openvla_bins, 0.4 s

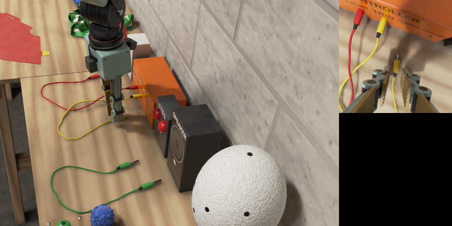R -160 -6 1393, 1 75 66, 50 57 -65, 24. Camera 912, 9 -78 -62

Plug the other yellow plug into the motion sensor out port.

127 137 135 128 128 128 34
